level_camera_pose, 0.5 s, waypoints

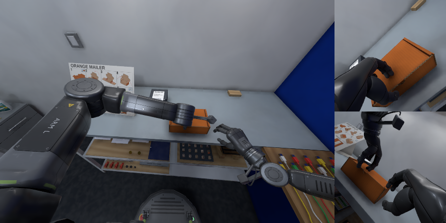R 247 471 289, -30 71 64, -30 -71 64, 31, tips 15 23 124, 24 70 125, 6 70 125, -10 40 66, -21 39 60. L 97 473 366, 2 100 6, -22 6 -97, 41, tips 15 -18 125, 23 -74 125, 6 -75 125, -10 -40 66, -22 -39 59. Base. Head 1 45. Camera 1404, 0 72 69, 100 0 0
R562618322470571564470429564031t500500500i500500500m500500500r500500500l500500500 L524618341502600506478506403041t500500500i500500500m500500500r500500500l500500500 B500500500 E500500

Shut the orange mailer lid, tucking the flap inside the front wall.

R562618323470571564470430565031t500499500r501500499l501500500 L524615341501600502478502402031t500494500i500504500m500503501l501501499 B500499500
